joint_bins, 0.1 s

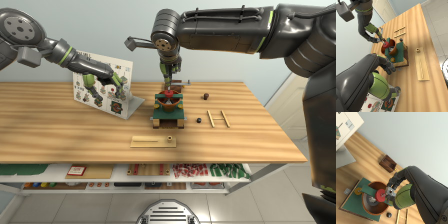R joints 120 12 -103 87 83 -80 77, 537 2 235, 0 -6 -100, 100 -6 0, 17, tips 15 30 124, 24 61 125, 6 63 124, -10 42 56, -22 42 51. L joints 104 62 -77 106 115 -77 -17, 429 209 243, -2 1 -100, -42 91 1, 40, tips 15 -19 124, 24 -74 125, 7 -74 125, -10 -40 66, -21 -39 60. Torso joints 407. Base. Head 0 46. Camera 104 2 497, 70 0 -72, 0 -100 0

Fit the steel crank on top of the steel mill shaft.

128 128 128 128 128 128 128 6 128 128 128 128 128 128 128 128 128 128 128 128 128 128 128 128 128 128 128 128 128 128 107 128 128 128 128 128 128 128 128 128 128 128 128 128 128 128 128 128 128 128 128 128
